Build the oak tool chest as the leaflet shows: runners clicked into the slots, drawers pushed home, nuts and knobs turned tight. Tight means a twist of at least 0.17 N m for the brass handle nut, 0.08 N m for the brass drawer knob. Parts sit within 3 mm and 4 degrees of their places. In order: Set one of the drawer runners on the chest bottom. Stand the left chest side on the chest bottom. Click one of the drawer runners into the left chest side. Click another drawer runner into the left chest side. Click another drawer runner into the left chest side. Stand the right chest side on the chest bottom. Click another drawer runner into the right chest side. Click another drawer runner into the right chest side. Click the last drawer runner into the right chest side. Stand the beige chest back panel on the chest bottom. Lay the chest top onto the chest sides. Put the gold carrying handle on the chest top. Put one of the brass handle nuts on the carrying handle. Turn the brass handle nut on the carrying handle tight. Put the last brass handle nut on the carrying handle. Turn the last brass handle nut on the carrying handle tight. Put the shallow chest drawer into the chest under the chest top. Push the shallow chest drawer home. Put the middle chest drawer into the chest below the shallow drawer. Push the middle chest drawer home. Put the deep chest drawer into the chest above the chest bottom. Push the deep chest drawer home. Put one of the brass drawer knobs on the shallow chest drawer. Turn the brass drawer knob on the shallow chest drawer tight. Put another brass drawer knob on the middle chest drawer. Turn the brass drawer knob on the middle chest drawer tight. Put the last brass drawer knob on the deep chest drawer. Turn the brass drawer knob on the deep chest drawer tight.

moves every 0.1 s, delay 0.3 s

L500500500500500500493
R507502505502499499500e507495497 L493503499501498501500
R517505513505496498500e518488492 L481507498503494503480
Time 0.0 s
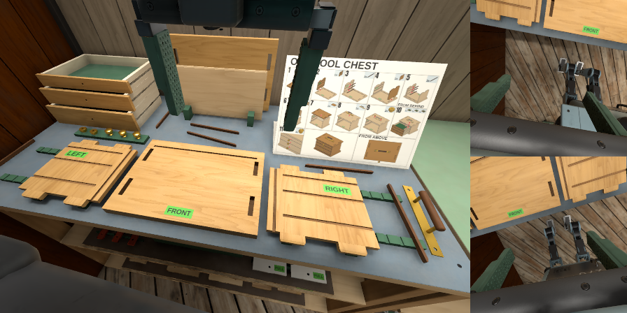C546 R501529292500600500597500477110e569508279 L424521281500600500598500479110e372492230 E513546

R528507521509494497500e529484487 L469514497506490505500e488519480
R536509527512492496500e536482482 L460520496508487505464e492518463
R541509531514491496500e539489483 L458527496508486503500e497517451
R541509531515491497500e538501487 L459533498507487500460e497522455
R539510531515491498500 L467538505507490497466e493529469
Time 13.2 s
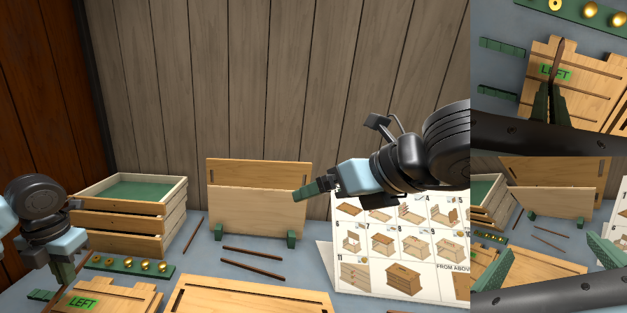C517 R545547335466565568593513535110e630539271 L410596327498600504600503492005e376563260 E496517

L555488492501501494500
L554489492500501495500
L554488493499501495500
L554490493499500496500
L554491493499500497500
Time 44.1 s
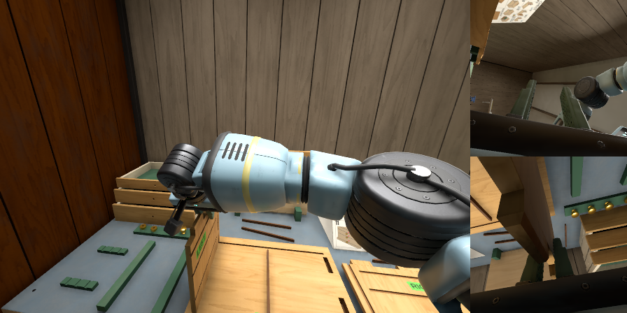C517 R483576359509583555401501514023e548528296 L524597296578454542450414499038e408599271 E496517

hold
hold
hold
R500501500
hold
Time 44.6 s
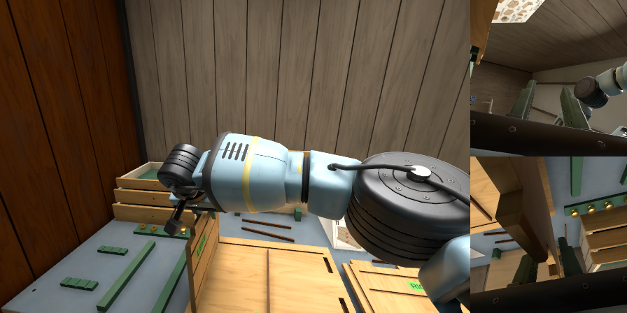C517 R484576360509583555401501514030e548528296 L524597296578454542450414499038e408599271 E496517

hold
hold
hold
hold
hold
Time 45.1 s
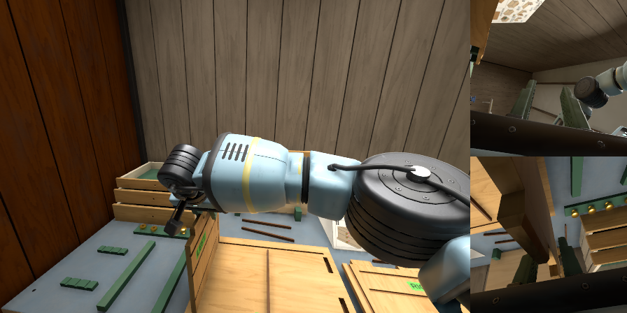C517 R484576360509583555401501514030e548528296 L524597296578454542450414499038e408599271 E496517

hold
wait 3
R498490494
R497479486
R498469480499501501500
R503467477497503502503
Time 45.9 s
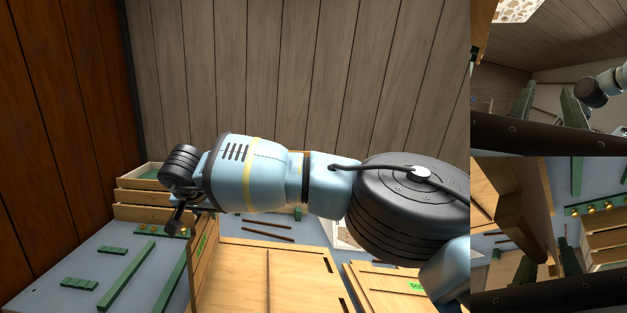C517 R484576359509583555401501514030e548528296 L524597296578454542450414499038e408599270 E496517

R518476480495504504500
R532490484494505506500
R537509489492506507500
R534526493492505508500
R526537494492503508500
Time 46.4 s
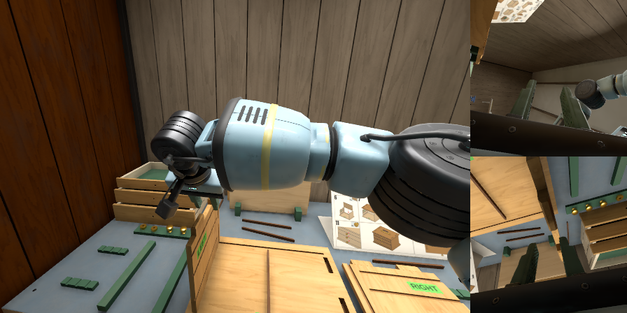C517 R488562349507586550402497519033e554520294 L524597296578454542449414499038e408599271 E496517

R521541493492502508500
R518543492492502508500e531523504
R517542491492502508500e530523502
R515533491492501508500e528521500
R513523493494500506500
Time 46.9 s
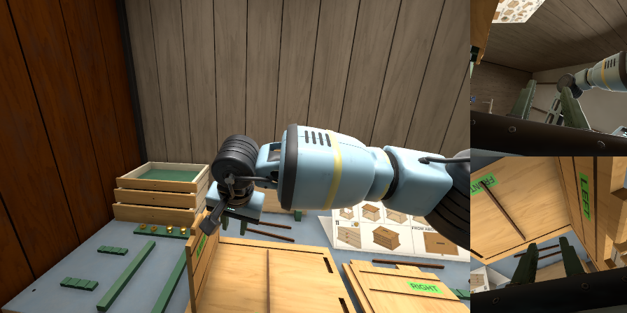C517 R503578344497593537405486527033e575527297 L524597296578454542450414499038e408599271 E496517

R508511496497500503500
hold
R499500500
hold
hold
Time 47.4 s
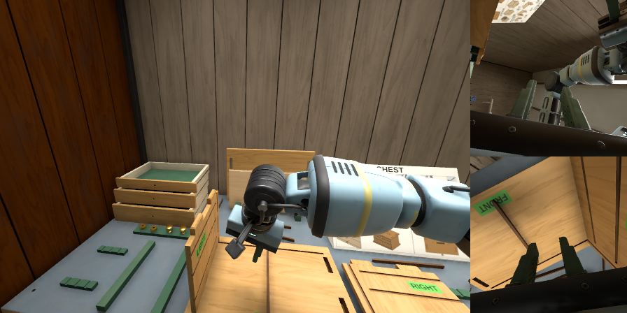C517 R509591341487595528407479530033e588536297 L524597296578454542450414499038e408599270 E496517

hold
R500497500 L500497500e499503494
R500490500e501501500 L500491500e496508483
R500482500e501500500 L500483500501500500500e496507476
R501476501501500500500e501494498 L499476500e497501475
R501470500e499488497 L499471501501500500500e498496476
